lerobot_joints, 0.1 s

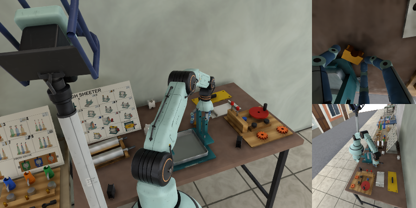R joints 43 55 64 6 67 82, 405 -409 28, -17 13 -98, -61 -79 0, 44, tips 0 -70 147, 8 5 146, -8 5 147. Torso joints 251. Base. Camera -629 100 978, 80 -18 -57, -29 -95 -10
{"j1.pos": 42.9, "j2.pos": 54.8, "j3.pos": 63.5, "j4.pos": 5.5, "j5.pos": 67.5, "j6.pos": 81.9, "grip.pos": 31, "thumb_x.pos": 0.0, "thumb_y.pos": -70.0, "thumb_z.pos": 146.5, "index_x.pos": 8.5, "index_y.pos": 5.0, "index_z.pos": 146.5, "middle_x.pos": -8.2, "middle_y.pos": 4.8, "middle_z.pos": 146.8, "t1.pos": 251.4, "forward.pos": 0.0, "left.pos": 0.0, "turn_left.pos": 0.0}

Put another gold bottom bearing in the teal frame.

{"j1.pos": 42.9, "j2.pos": 55.1, "j3.pos": 63.9, "j4.pos": 5.6, "j5.pos": 66.8, "j6.pos": 81.9, "grip.pos": 31, "thumb_x.pos": 0.0, "thumb_y.pos": -69.5, "thumb_z.pos": 146.3, "index_x.pos": 8.6, "index_y.pos": 4.9, "index_z.pos": 147.0, "middle_x.pos": -8.1, "middle_y.pos": 4.6, "middle_z.pos": 146.7, "t1.pos": 251.4, "forward.pos": 0.0, "left.pos": 0.0, "turn_left.pos": 0.0}
